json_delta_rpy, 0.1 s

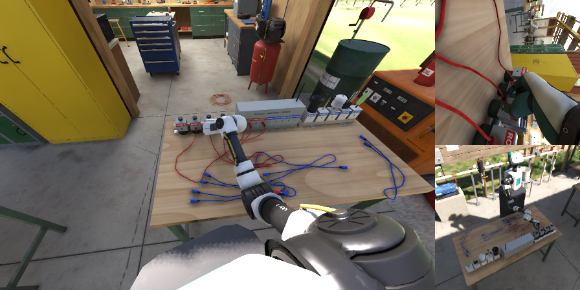R 643 -221 66, 69 -18 -71, 26 97 0, 2, tips 15 35 124, 16 58 126, 7 45 64, -10 43 57, -21 41 52. Base. Head -22 48. Camera 71 -33 635, 61 -25 -75, -37 -93 0

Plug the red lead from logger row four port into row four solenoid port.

{"arm": {"position": {"x": 2.2, "y": -0.4, "z": 0.2}, "grip": 0.00, "index": {"index_x": 0.3, "index_y": -1.3, "index_z": -0.1}, "little": {"little_x": -0.4, "little_y": 1.1, "little_z": -1.1}}}
